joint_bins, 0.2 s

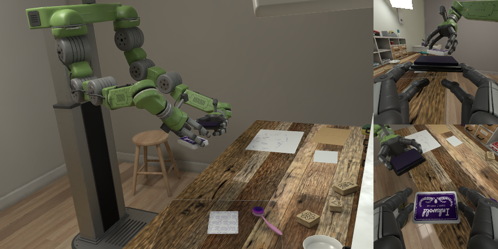R joints 25 21 62 19 85 -120 50, 647 -275 205, 31 61 -73, 89 -46 0, 92, tips 18 -54 146, 18 54 147, -18 53 147, -18 -53 147. L joints -6 22 36 15 121 -89 8, 626 -107 168, 17 -99 1, -99 -17 0, 90, tips 18 53 146, 18 -53 147, -18 -21 144, -18 20 143. Torso joints 682. Camera 1193 -1327 627, -46 84 -31, 89 45 -9

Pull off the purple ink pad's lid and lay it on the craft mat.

138 111 121 143 105 164 124 186 128 128 128 128 128 128 128 129 128 128 128 128 128 128 128 128 128 128 128 153 128 128 128 128 128 128 128 128 128 128 128 128 128
